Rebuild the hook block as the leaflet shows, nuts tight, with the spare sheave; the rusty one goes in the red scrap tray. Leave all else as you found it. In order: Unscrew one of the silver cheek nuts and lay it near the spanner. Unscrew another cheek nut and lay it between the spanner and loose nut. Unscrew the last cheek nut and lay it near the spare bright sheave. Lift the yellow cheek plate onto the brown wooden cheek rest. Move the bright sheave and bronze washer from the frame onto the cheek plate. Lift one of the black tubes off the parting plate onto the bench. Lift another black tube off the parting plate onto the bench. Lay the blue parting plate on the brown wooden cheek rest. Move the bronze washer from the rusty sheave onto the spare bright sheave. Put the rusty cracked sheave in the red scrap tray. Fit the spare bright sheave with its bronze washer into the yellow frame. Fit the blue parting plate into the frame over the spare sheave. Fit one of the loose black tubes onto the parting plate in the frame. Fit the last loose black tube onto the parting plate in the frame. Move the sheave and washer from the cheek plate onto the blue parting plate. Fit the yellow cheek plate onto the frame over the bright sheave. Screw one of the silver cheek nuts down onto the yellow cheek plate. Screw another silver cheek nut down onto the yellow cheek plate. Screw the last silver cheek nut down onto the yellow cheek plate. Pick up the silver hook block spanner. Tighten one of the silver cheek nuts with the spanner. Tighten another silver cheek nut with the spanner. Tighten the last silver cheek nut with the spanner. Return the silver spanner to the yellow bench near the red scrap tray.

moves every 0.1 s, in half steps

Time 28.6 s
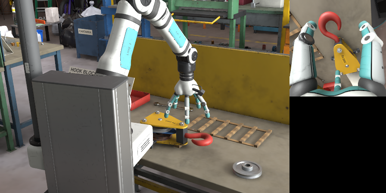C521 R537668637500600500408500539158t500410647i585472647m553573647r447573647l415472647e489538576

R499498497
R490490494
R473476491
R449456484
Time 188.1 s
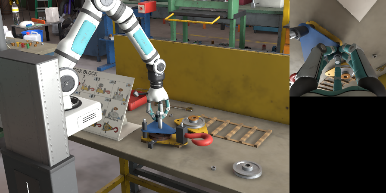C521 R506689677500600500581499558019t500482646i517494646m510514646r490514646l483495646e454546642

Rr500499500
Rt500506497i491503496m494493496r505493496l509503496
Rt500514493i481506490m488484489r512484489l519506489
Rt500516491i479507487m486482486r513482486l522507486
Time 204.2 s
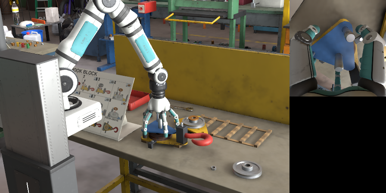C521 R508695659500600500581500441146t500419647i577475647m548566647r452565647l423475647e458546636

hold
Rt500506500i496501500m496494501r504495501l505501500
hold
Ri496501500m496495500r504495500l504501500
Rt500501500m497496500r503496500
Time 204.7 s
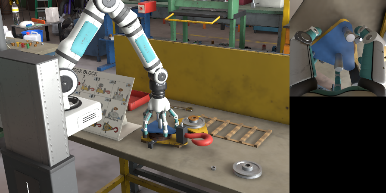C521 R508695659500600500581500441133t500424647i573476647m544560647r456560647l428476647e458546636

Rm497496500r503497500
Rm498497500r502497500
Rr502497499
Rm499499499
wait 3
Rt500510500i493503500m493490500r507490500l508503500
Rt500513500i491503500m492488500r508489500l509503500
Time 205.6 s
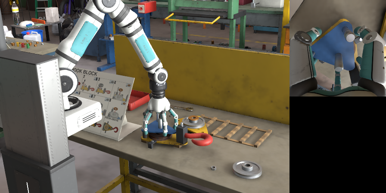C521 R508695659500600500581500441123t500426647i571477647m540555646r461554646l429477647e458546636

Rt500512500i492503500m493490500l509503500
Rt500511499i493502500m496494500r505493500l510503500
Rt500514499i491503500m493492500r508489500l513504500
Rt500518499i488503500m491490499r509489499l513504500
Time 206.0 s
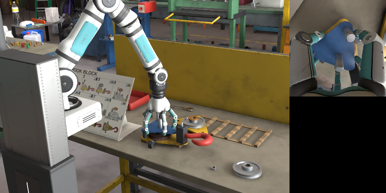C521 R507695659500600500581500441109t500434647i566480647m536549647r464549647l435480646e458546636

Rt500524498i485503500m490489499r509489499
Rt500525498i485501500r510489499
Rt500526498i484500500
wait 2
R501490498
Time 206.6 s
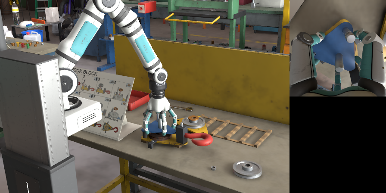C521 R507694659500600500581500441108t500436647i564481647m536549647r464549647l435482646e458546636

R501480498
R501472498
R502470497
R502472497
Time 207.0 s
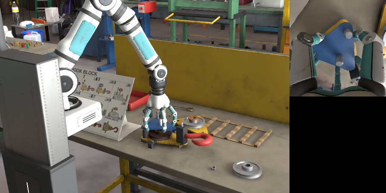C521 R507690659500600500581500441108t500436647i564481647m536549647r464549647l435482646e455544635

R502472497
R501472498
R501472498
R502472497
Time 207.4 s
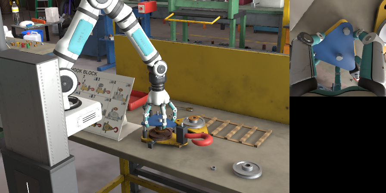C521 R507686659500600500581500441108t500436647i564481647m536549647r464549647l435482646e452542633

R502472497
R502470497
R502470497
R501472498
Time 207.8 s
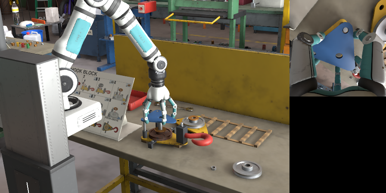C521 R507681659500600500581500441108t500436647i564481647m536549647r464549647l435482646e449540631

R503472499
R507468500500498500500
R516468505500494500500
R540468515500488500500
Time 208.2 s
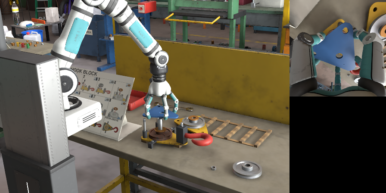C521 R510675660500600500582500443108t500437647i564482647m536549647r464550647l435483646e446538630

R569474525500480500500
R596486527500472500500
R611500525501466498500
R620508518501462498500
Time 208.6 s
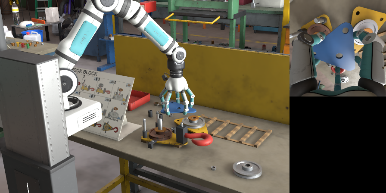C521 R531674666500600500593500463108t500437647i564482647m536549647r464550647l435483646e457545634

R620512509501462498500
R619516499501462498500
R618520489501462498500
R617524477501462498500
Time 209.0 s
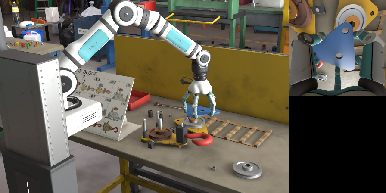C521 R557679665499600500600501491108t500437647i564482647m536549647r464550647l435483646e474560636

R613526467501462498500
R609530458499464497500
R604534451499466497500
R595540447501468498500
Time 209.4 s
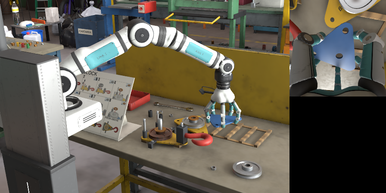C521 R581687656499600500598501518108t500437647i564482647m536549647r464550647l435483646e489580634

R581542451501472498500
R555542463500480496500
R529540478500490496500
R510538492499496497500
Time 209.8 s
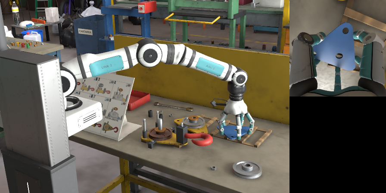C521 R591698649499600500595500530108t500437647i564482647m536549647r464550647l435483646e497599630

R501534498
R499526502
R498518499
R498508499
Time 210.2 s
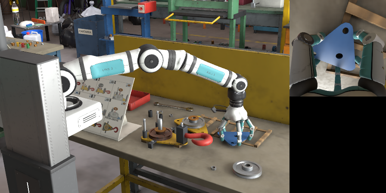C521 R592704649500600500595500530108t500437647i564482647m536549647r464550647l435483646e498605631

hold
hold
Rt500490500i508498500m506509500r494508500l492498500
Rt500484498i510497499m509512499r492511499l491497499
Rt500479496i512496498m509512498r491512498l488496498
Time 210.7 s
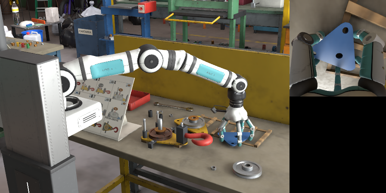C521 R592704649500600500595500530120t500431647i569480647m540555647r461555647l430482647e498605631

R496500500t500485497i509496499m507510498r493509499l492496499
R496502500t500494500i504497500m502502500r498502500l497496501
Rt500501502i502497501m499499501r501499501
Rt500505502i501498501m498497501l499497501
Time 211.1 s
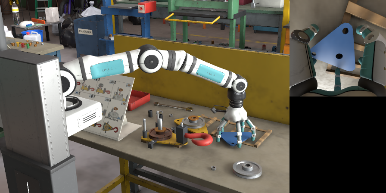C521 R592704649500600500595500530141t500417646i577476646m545562646r455562646l423477646e498605631

Rt500505501r502498500
hold
Rt500502500l500499500
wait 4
R496496500
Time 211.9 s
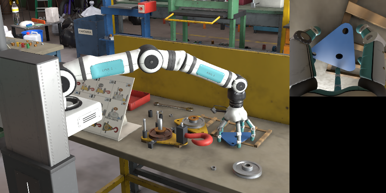C521 R592705649500600500595500530134t500422647i578475647m544560646r457559646l422475646e498606631

hold
hold
hold
Rt500498500i498500500m503504500r496505500l502501500
Rt500494500i501499500m505507500r494508500l499500500
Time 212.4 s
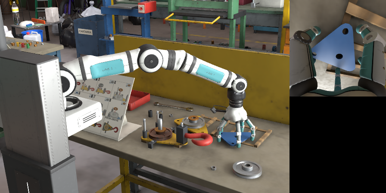C521 R591704649500600500595500530138t500421647i578475647m545562647r455562647l423475646e498605631

Rt500492500i505498500m507510500r494508500l495498500
Rt500493501i508498500m505507501r495506501l493498501
Rt500497501i506498500m504506500r495506500l494498500
Rm502503500
Rt500497499
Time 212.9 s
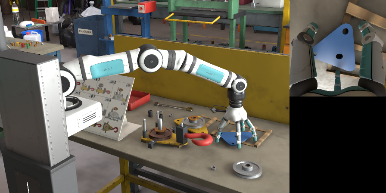C521 R591704649500600500595500530158t500414647i586472647m552572647r447572647l415472647e498605631

hold
hold
R497476501t500502500i498501500m499498500r501499500l502501500
R496456502t500507500i495502500m497495500r503496500l505502500
